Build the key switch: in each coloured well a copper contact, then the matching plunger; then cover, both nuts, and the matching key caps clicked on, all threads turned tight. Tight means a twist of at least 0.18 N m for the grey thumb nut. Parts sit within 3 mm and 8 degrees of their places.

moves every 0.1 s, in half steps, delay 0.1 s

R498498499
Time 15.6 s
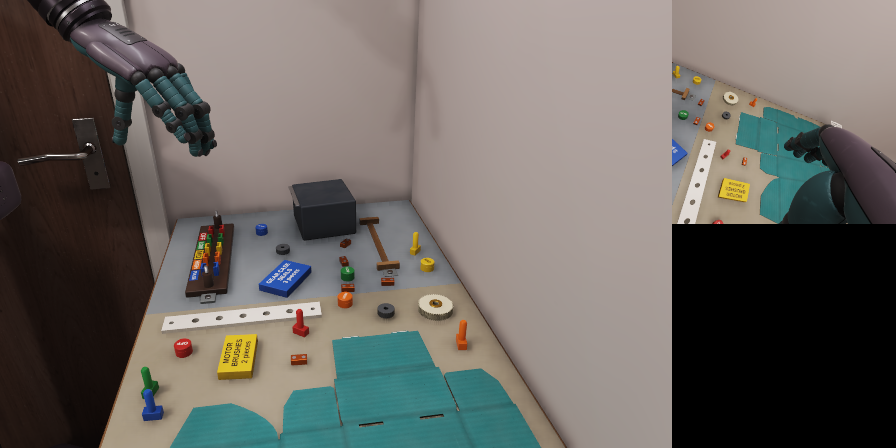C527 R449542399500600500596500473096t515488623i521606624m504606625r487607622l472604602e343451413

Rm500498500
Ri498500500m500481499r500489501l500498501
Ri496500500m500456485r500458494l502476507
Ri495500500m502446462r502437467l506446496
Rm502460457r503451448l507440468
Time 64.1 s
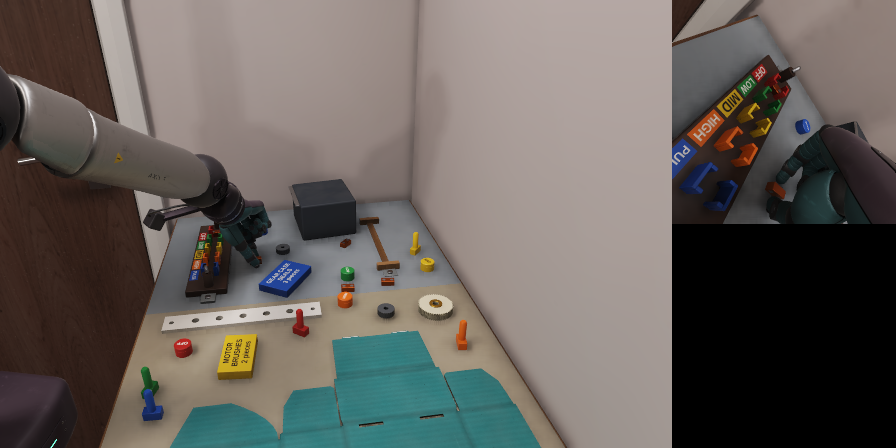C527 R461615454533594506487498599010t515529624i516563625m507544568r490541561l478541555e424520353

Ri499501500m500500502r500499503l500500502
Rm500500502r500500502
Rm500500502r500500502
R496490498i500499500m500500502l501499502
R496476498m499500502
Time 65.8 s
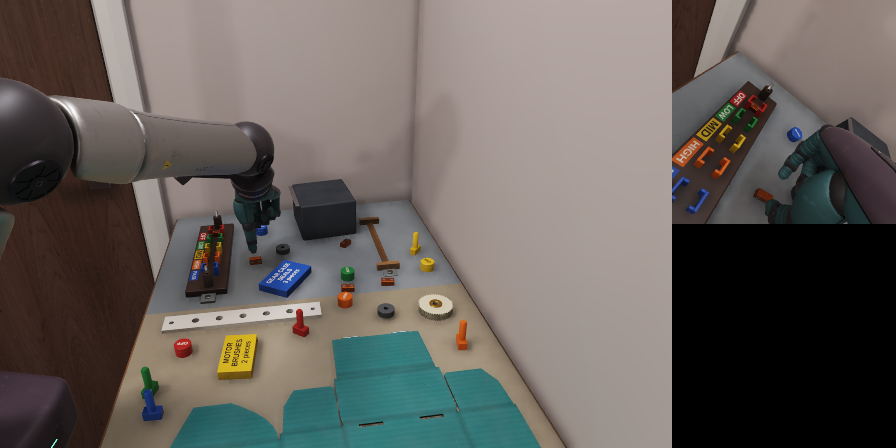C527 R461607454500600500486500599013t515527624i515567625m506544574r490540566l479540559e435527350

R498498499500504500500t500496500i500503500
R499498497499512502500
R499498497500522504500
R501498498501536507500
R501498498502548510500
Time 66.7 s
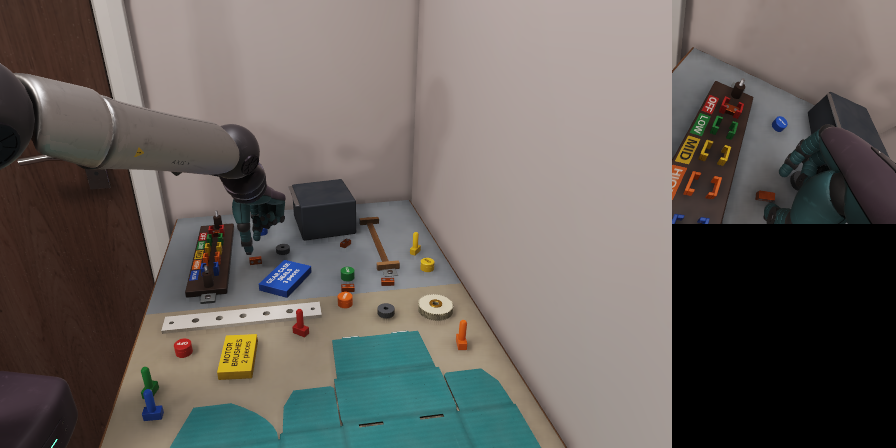C527 R461607453493600501521500598018t515523624i515570625m506544574r490540566l479540559e426521352

R501498494507568512500
R501500494508568511500
R501500494508568511500
R500500496511568510500
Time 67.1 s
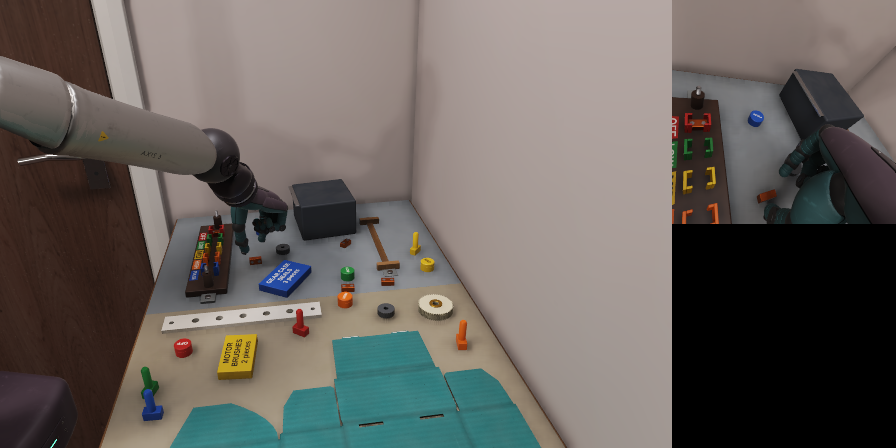C527 R462607453487599508556501583018t515523624i515570625m506544574r490540566l479540559e415516357

R498500495511568510500
R498498495512568508500
R498498495513568506500
R498498495513566504500
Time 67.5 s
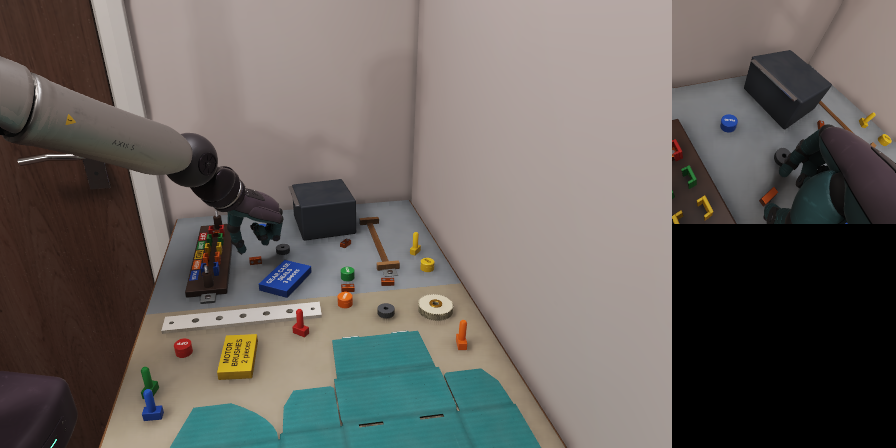C527 R462608453486597519583501556018t515523624i515570625m506544574r490540566l479540559e403513363

R498500495513564504500
R497500496513558504500
R497498496511548501500
R496498498509536500500
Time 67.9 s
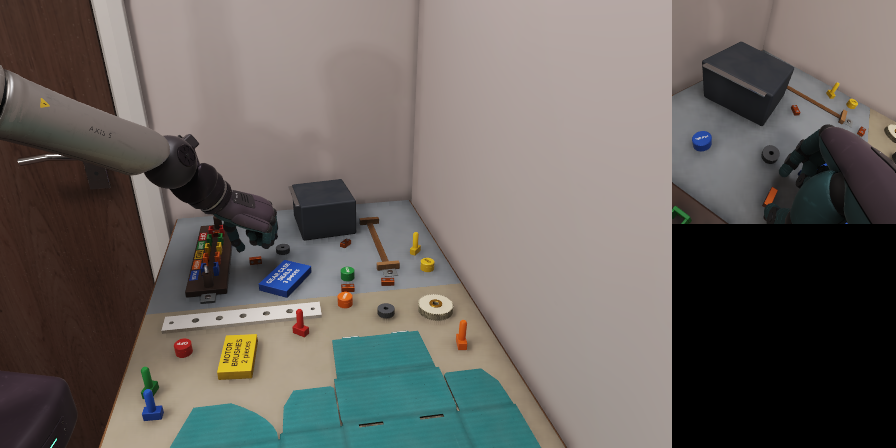C527 R462608453491595528596501527018t515523624i515570625m506544574r490540566l479540559e393512370

hold
hold
R499500497500504500500
hold
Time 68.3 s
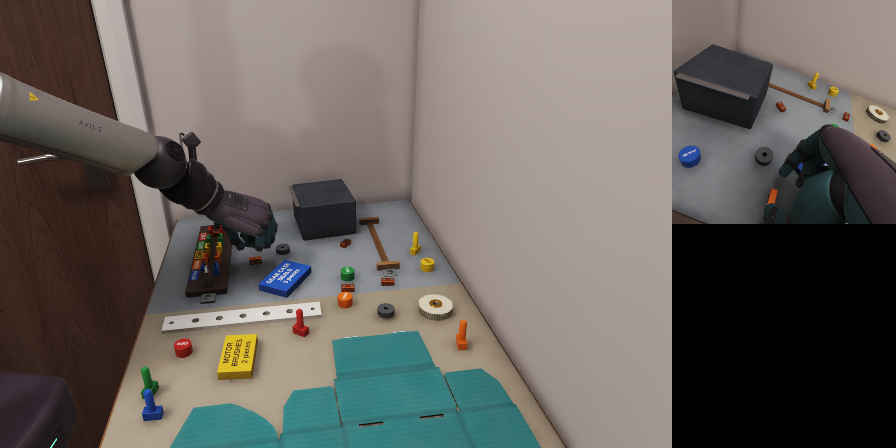C527 R462608453497594534600500508018t515523624i515570625m506544574r490540566l479540559e389512372

hold
hold
R501502498500498500500
R501506498500496500500
R499510497500492500500
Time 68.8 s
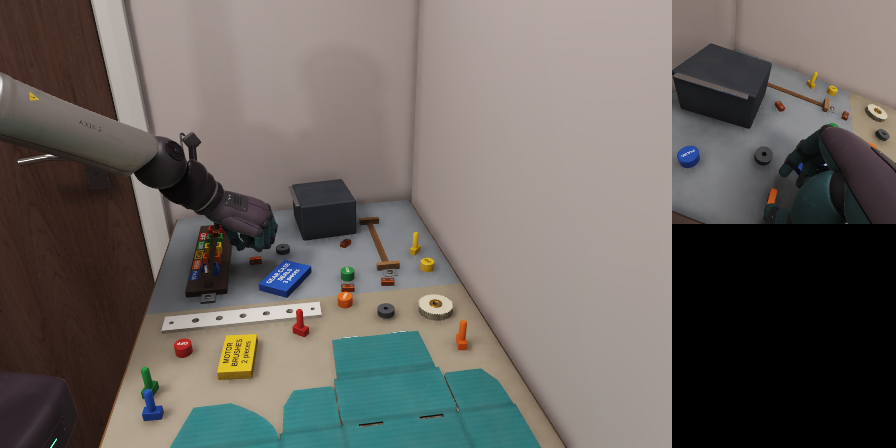C527 R462608453497594534600500507018t515523624i515570625m506544574r490540566l479540559e389512373

R498512499502492501500
R498514499500490500500
R498514499
R499514497
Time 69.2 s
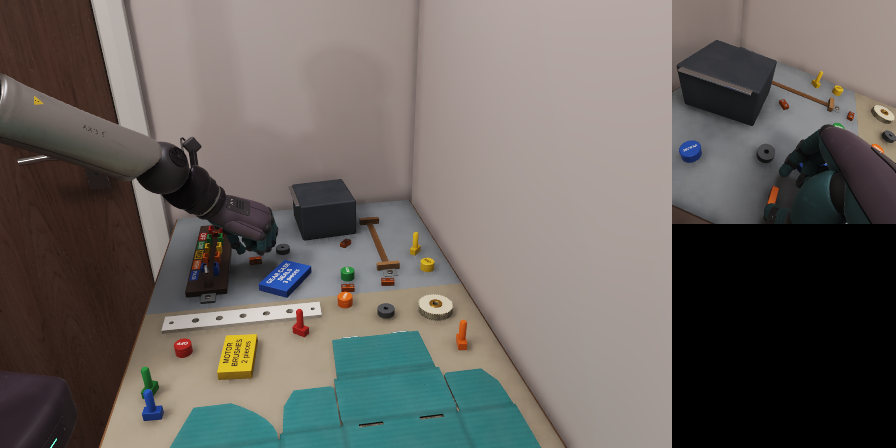C527 R462610453496594534599500512018t515523624i515570625m506544574r490540566l479540559e390513373

R499514497
R498514499
R498514499
R498514499
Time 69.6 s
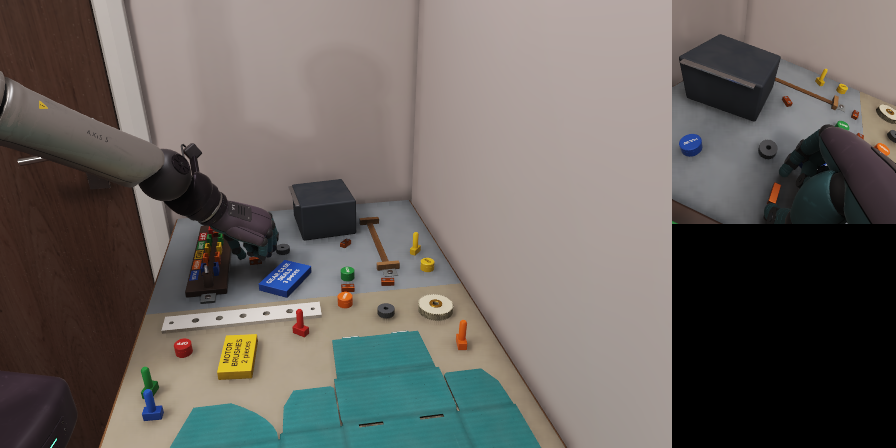C527 R462613453495594533599500514018t515523624i515570625m506544574r490540566l479540559e391513374

R499514497
R499510497
R499506497
hold
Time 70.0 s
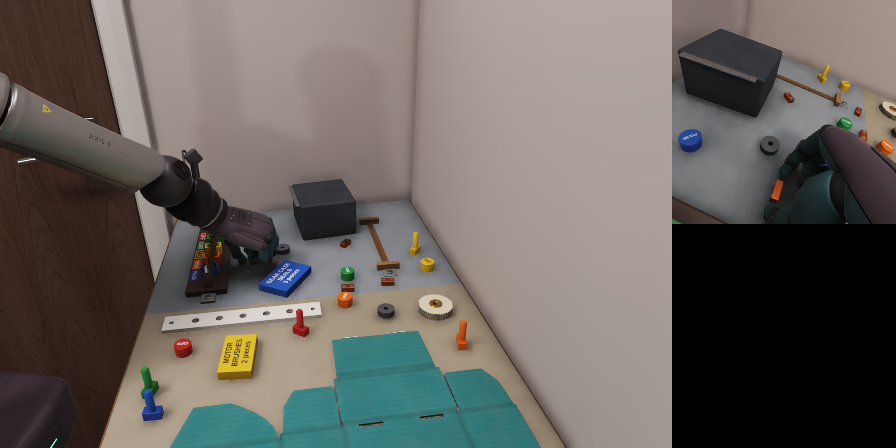C527 R462615453495594533599500514018t515523624i515570625m506544574r490540566l479540559e391514376

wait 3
R501502498
hold
hold
Rt500502500i500499500
Rt500505500i500496500
hold
Rt500505500i500496500
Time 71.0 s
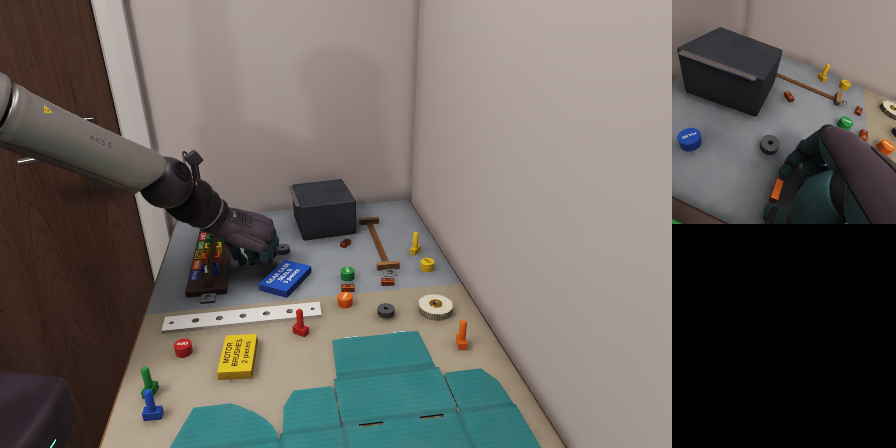C527 R462616453495594533599500514018t515523624i515569625m506544574r490540566l479540559e391514376

R503502499t500505500i500496500
Rt499505500i500496500
Rt499506500i500496500
Rt499506499i500495500
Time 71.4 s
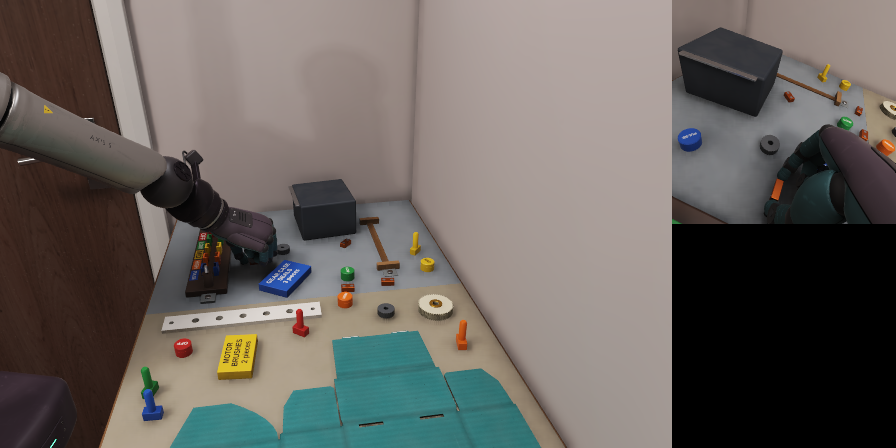C527 R462615453495594533599501514012t516527625i515564625m506544574r490540566l479540559e391514376

Rt499508499i500495500
Rt500508498i501495498m500500499
Rt500514496i502490496m500500497r500501498l500500498
Rt501520494i503484494r500500497
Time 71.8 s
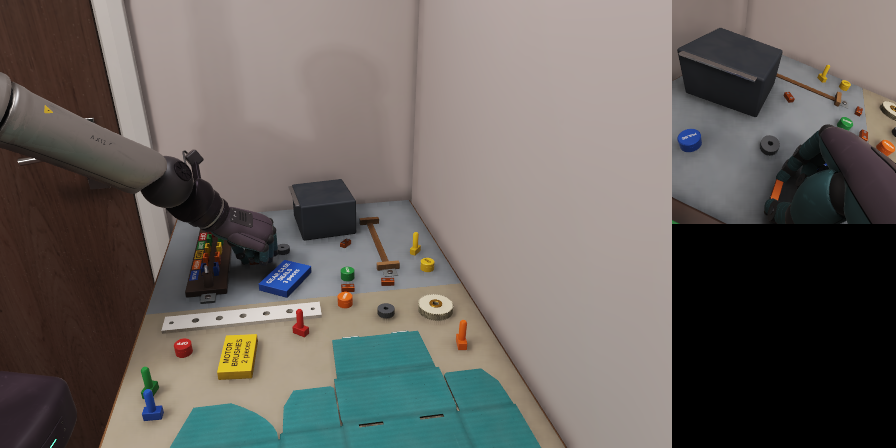C527 R462615453495594533599501514010t516528625i515561626m506544574r490540566l479540559e391514376

Rm500500497r500500497l501500497
R499494497i502484494m500500497r500500497
R499482497m500500497r500500497l501501498
R501470498i502485495m500500497r500500497l500500498
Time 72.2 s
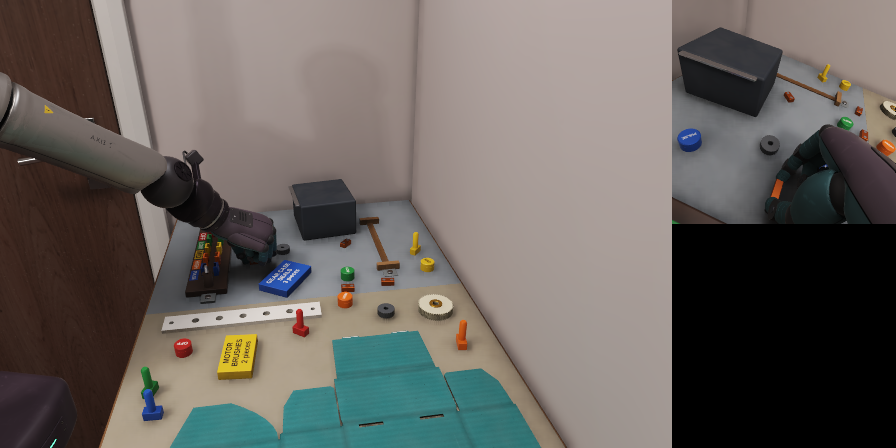C527 R462615453495594533599501514008t516530625i516561625m506544570r490540562l479540556e391514376

R500458500t501513497i502490497m500500497r500500497l500500498
R499454502490496497500t500509498i501493498m500500497l500500498
R498450504473490496500m500500497r500501498l500501498
R497456507459486493500m500500497
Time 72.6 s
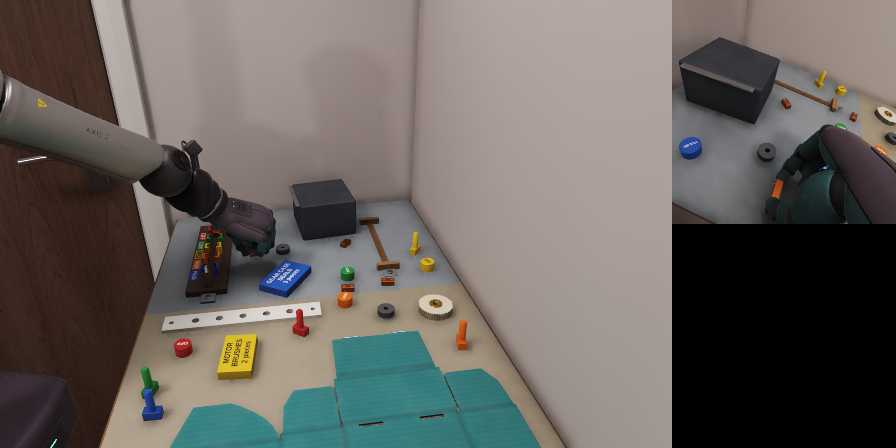C527 R462611453495594533599500514008t516530625i516562625m506544567r490540559l479540554e391513373

R497464510452484490500l500501499
R496474509450484489500r499501499
R496482509448484488500
R497488507449486486500
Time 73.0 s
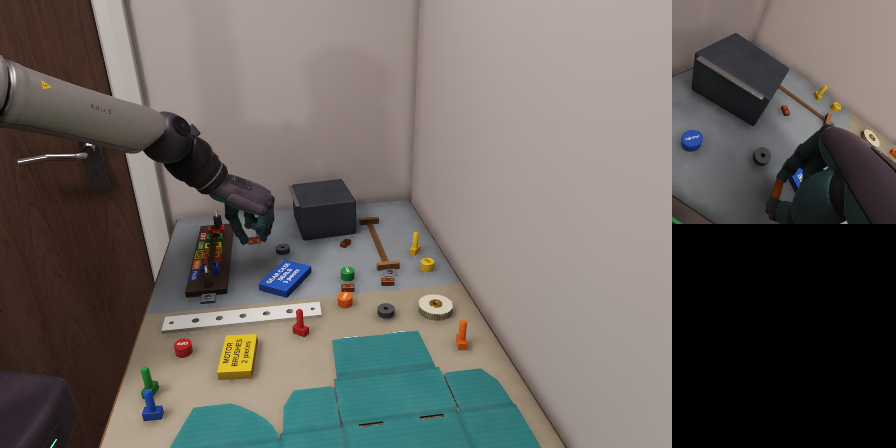C527 R462605453498599512598500521009t515530625i515562625m506544564r491541558l479541552e392513374

R497494507449486486500
R496500509450484485500
R496504509451484483500
R494510508451484483500
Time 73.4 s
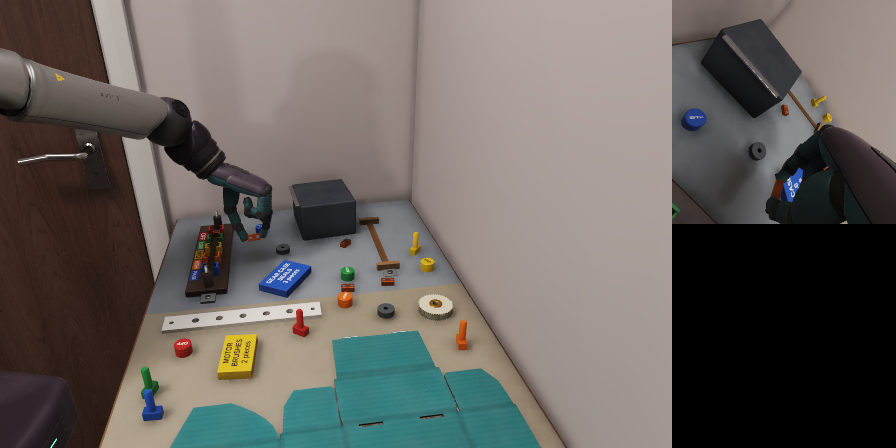C527 R462603454506598479595500530009t515530625i515562625m506544564r490541557l478541552e393517382

R495514506451486481500
R495520506451486481500
R495526506452484479500
R493536505451484476500
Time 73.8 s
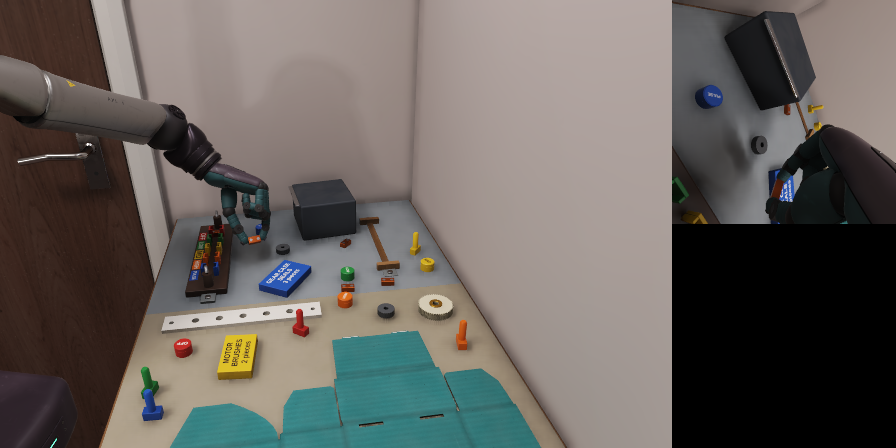C527 R462605454519587454592500538009t515530625i515562625m506544564r490541557l478541552e392521392

R493546505453484477500
R494548504462488482500
R497544501
R499532497
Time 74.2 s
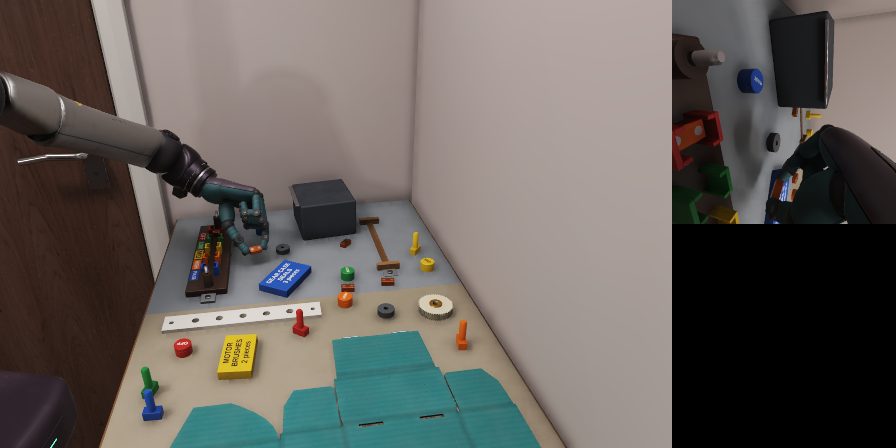C527 R462610455531572438589500545009t515530625i515562625m506544564r490541557l478541552e390528402

R499524497t501509498r500501499
R499516497
hold
hold
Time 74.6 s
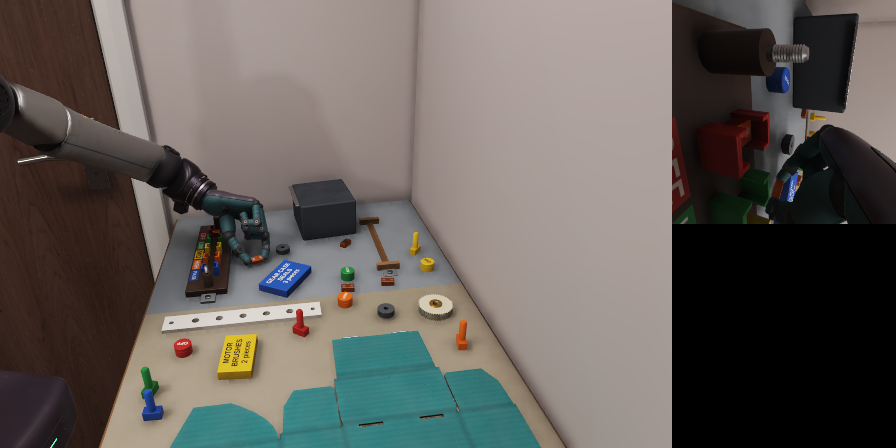C527 R462615454535566434588501547009t515530625i515562625m506544564r490542557l478541552e390531405

hold
Rt502508498i501493498
Rt501504499i501497499
Rt500499500i500501500
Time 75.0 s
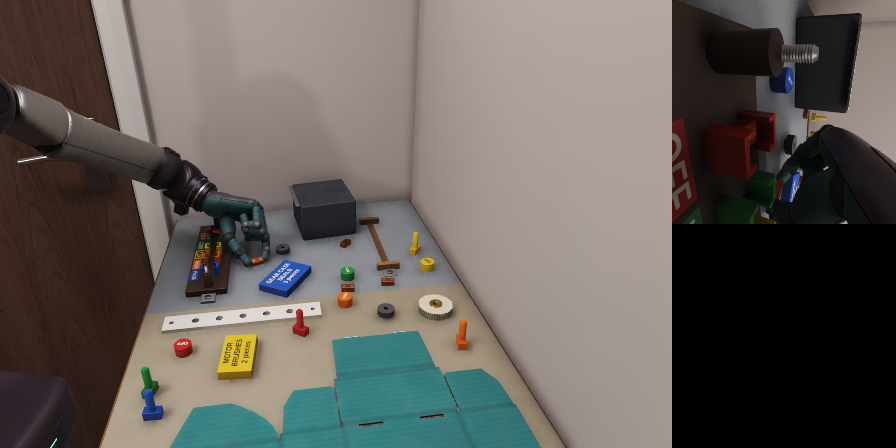C527 R462616454535566434588501547009t515530625i515562625m506544564r490542557l478541552e390531405

Rt500497500i500502500
Rt500495500i499504500
R498500499t500493500i499508500m500499503r500499502l500499502
Ri500508500m500499505r500499504l501498503
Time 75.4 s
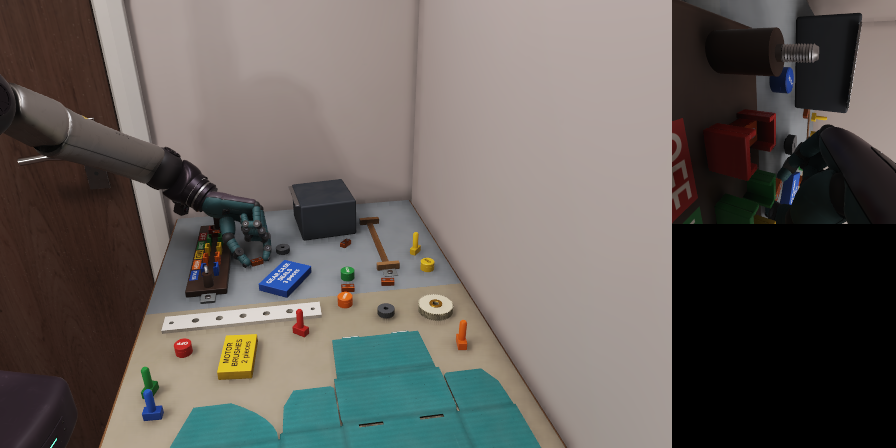C527 R462616454535566434588501547014t515526625i515566625m506544564r490542557l478541552e390531405

Rt501496499i500503500m500500504r500499503l501497503
Rm500500506r500499506l501498503
Rt501500500m500500506l500499503
Rr500500504l500501504
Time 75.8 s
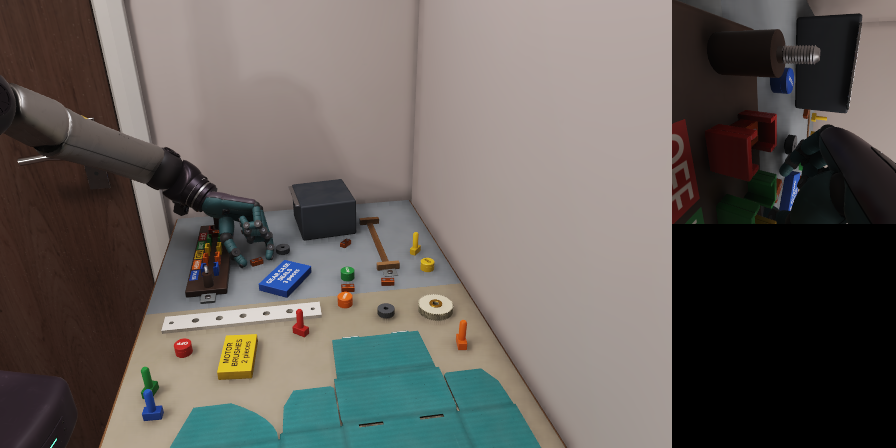C527 R462616455535566434588501547021t515521624i515571625m506543571r490540563l479538556e390531405

R499500497t501505500i501495499
Rm500500498r500500499l500501499
R501490498m500500497r500500497
R501476498t500503500m500500497l501500497
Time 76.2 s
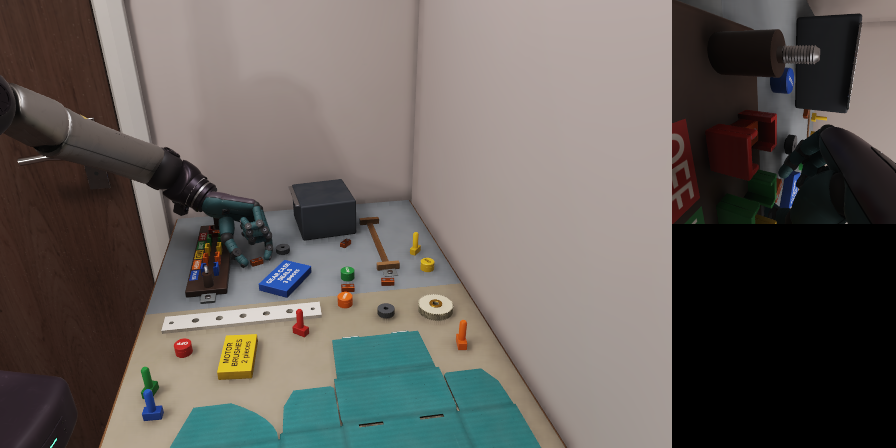C527 R462616454535566434588501547016t515524624i515568625m506543572r490540564l478539558e390531405

R501466498509500504500t500498500i499503501m500500501r500500501l501500500
R500468496522500510500l500500502
R502472492538500518500m500500502r500500502l500500502
R503476490549500524500i500501500m500500502r500500502l500500502
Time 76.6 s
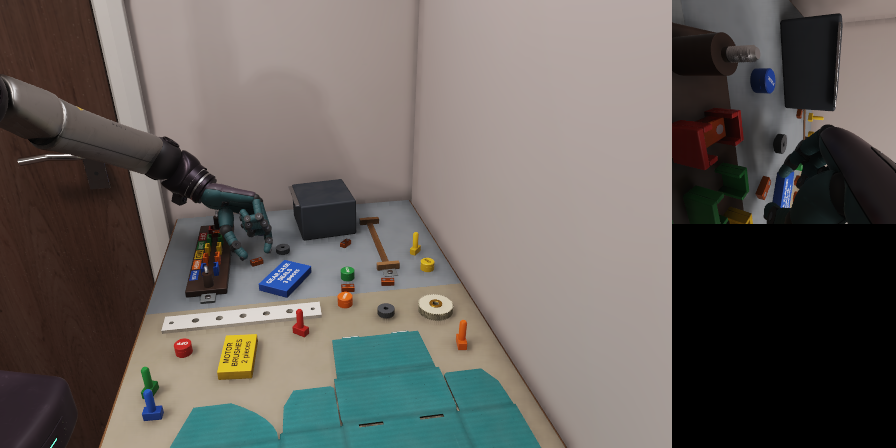C527 R462612455533571438588500547018t515524624i515570626m507543572r490540564l479539558e390529402

R504476491555500529500
R503476490557500530500
R504476491555500529500
R503478488550500526500
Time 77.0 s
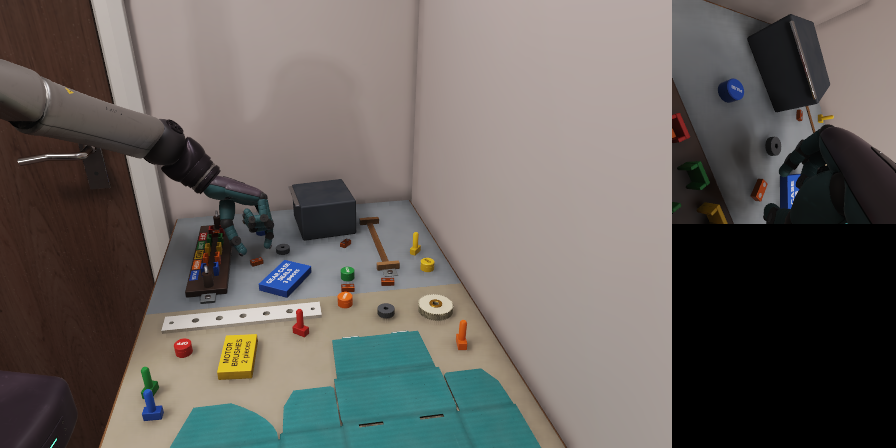C527 R462609454520590462588500547018t515523624i515570626m507543574r490540566l479539559e392520390

R503484490541500522500
R503488490532500516500
R501494494522500510500
hold
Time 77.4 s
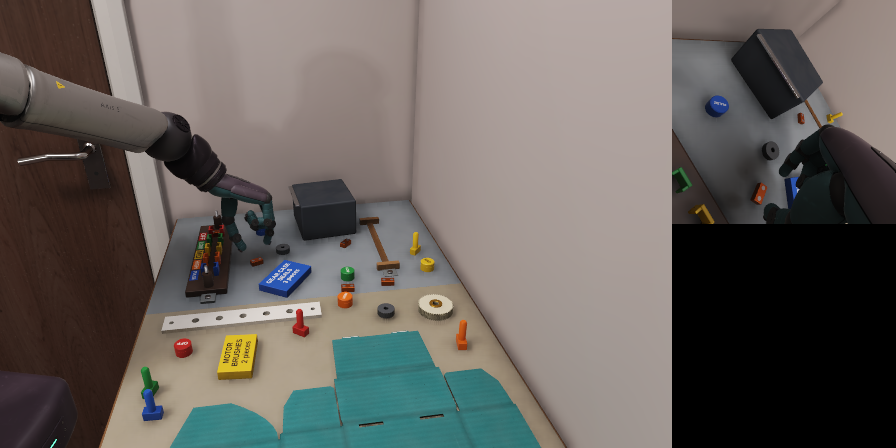C527 R462607454510598482588500547018t515523624i515570626m507543574r490540566l479539559e394515379

hold
hold
hold
R499498497502492501500t500505500i500495500
R499498497502482501500
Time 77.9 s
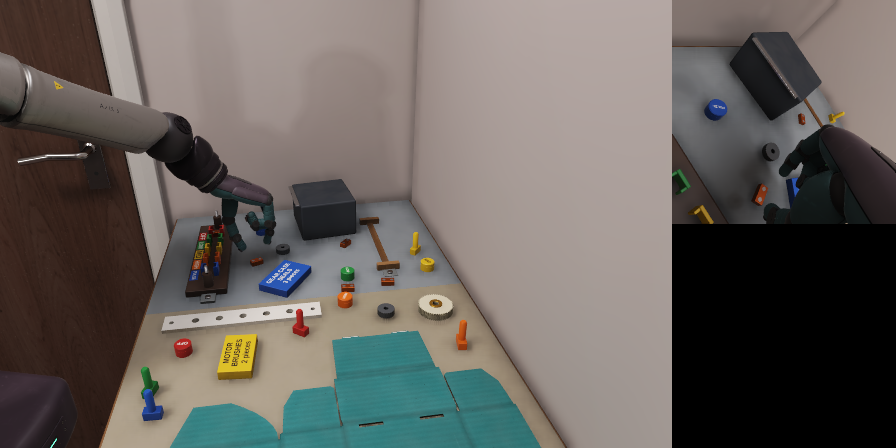C527 R462607454507599487588500547018t515523624i515570626m507543574r490540566l479539559e394515377

R500498496504468502500i500495500
R500498496505456503500t500501500i500497499
R501498494506446505500t500506499i501492498m500500499r500500499l500500499
R501500494506440505500t500501500i500497500m500501500r500500501l501500500
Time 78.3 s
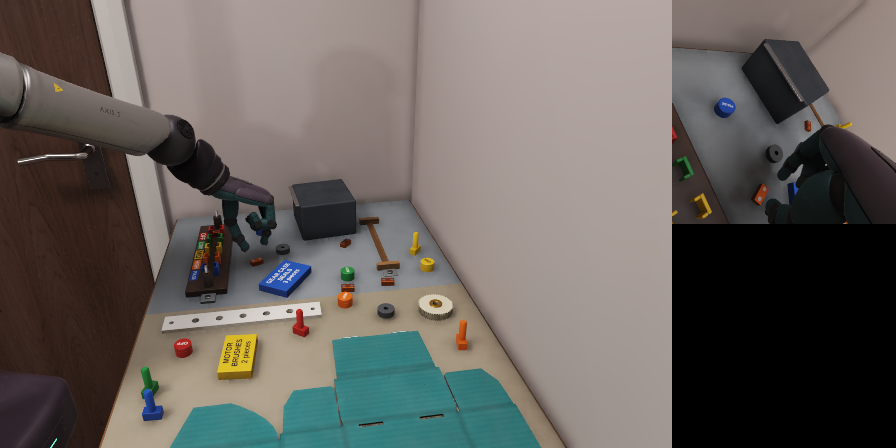C527 R462607453508599489582500557011t515528624i515565626m507543574r490540566l479539559e396514374

R501502494506436505500t500506499i500494499m500500499r500500499l500500499
R503500495506434505500t500498501i499504501m500500501r500500501l500500501
R502500496505432507500
R502500496505432507500
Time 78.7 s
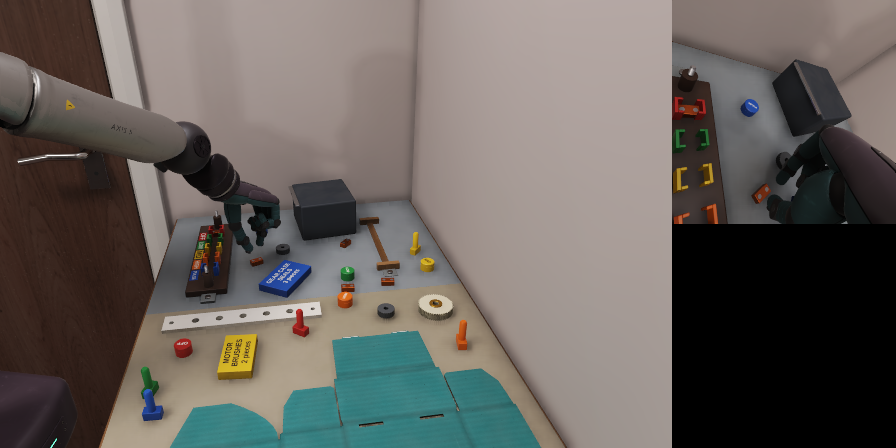C527 R462608453507600495555501584004t515532624i516560625m507543573r490540565l479539559e404513366

R502500496505432509500t500499500
R502498496505432509500
R501498498505432509500
R501498498505432509500
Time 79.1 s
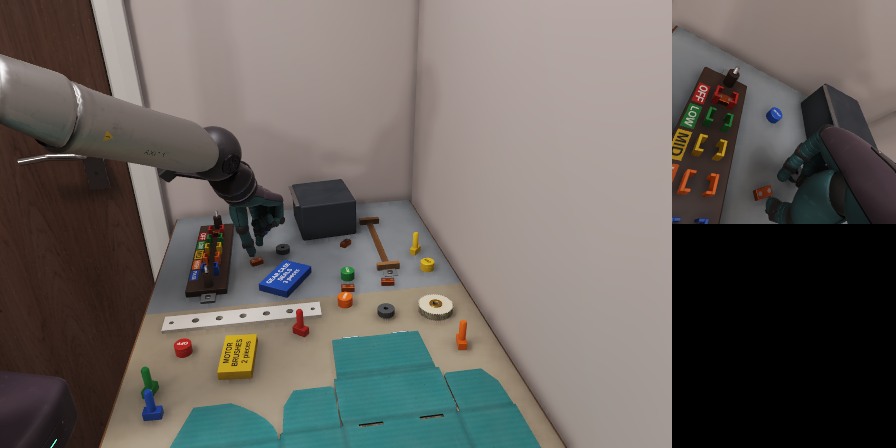C527 R462609453503600498520501598009t515529624i515564625m507543574r490540566l478539560e419518357

R501500498502432510500
R502500496500434509500
R501502498500438509500
R499502497498442508500
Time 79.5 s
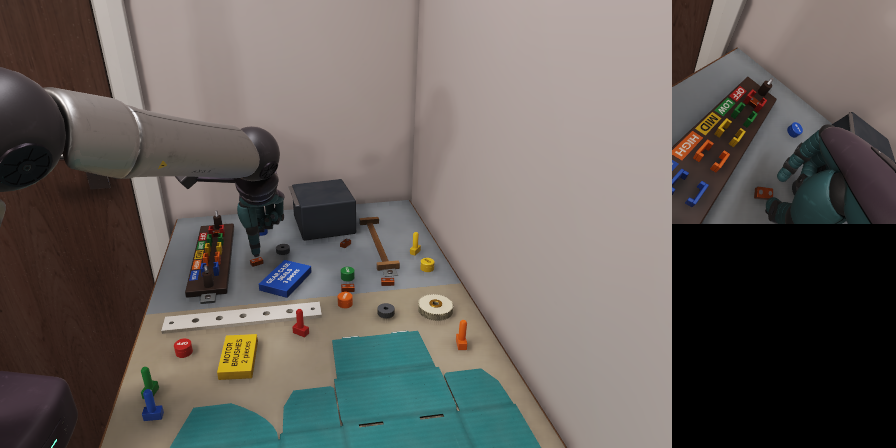C527 R463609453498600500482500598009t515529624i515564625m507543574r490540566l478539560e434527352

R499502497499452506500
R498502499498464504500
R498500499499478502500
hold
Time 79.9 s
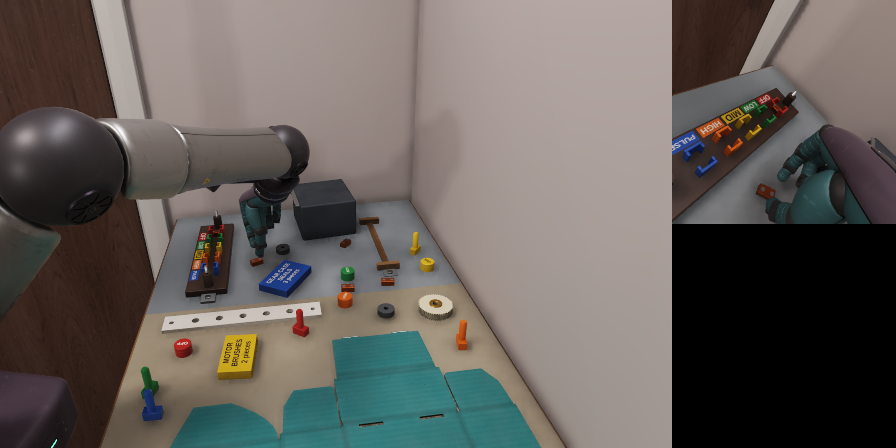C527 R463609453495600498455499589009t515529624i515564625m507543574r490540566l478539560e443535354

hold
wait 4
R496496498
hold
hold
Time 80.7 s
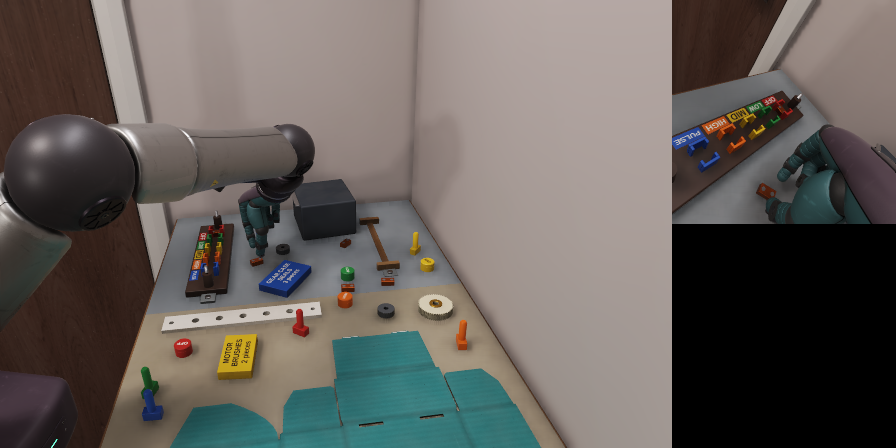C527 R463609453495600498451499587009t515529624i515564625m507543574r490540566l478539560e444536355

hold
R496514500
R496530500
R496538500
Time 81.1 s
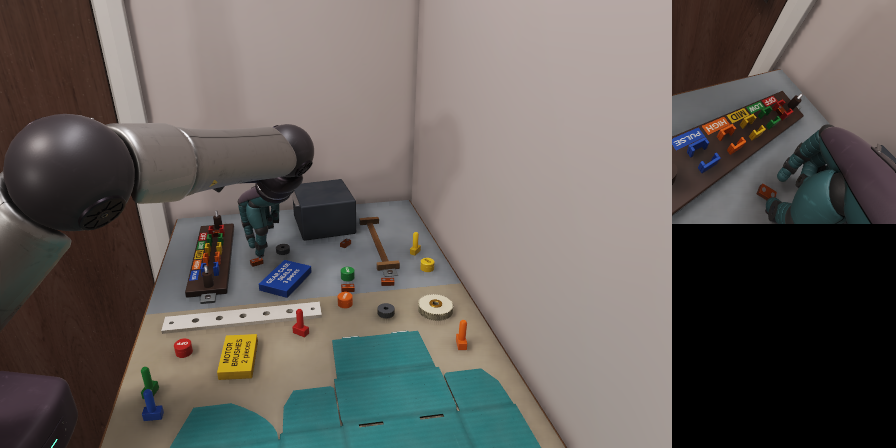C527 R463610453495600498451499587009t515529624i515564625m507543574r490540566l478539560e444536355

R498534499
R498522499
hold
hold
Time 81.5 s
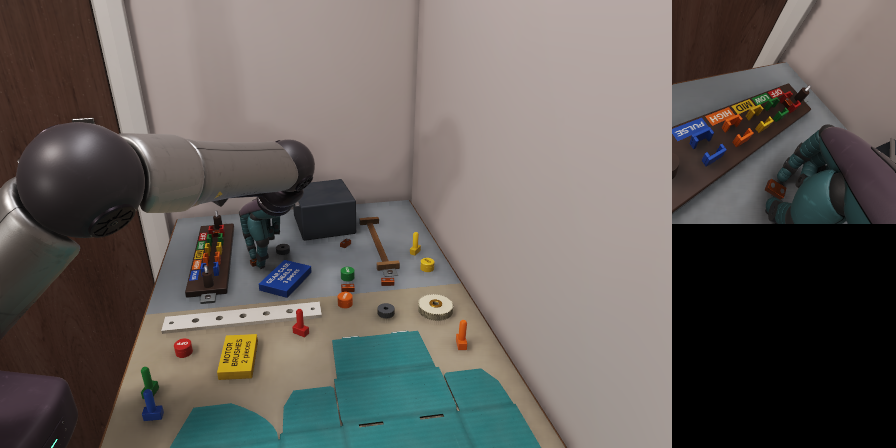C527 R462615453495600498451499587009t515529624i515564625m507543574r490540566l478539560e445538356

hold
Rt500505500i501495500
hold
Rt500505500i501494500
Rt500505500i501494500
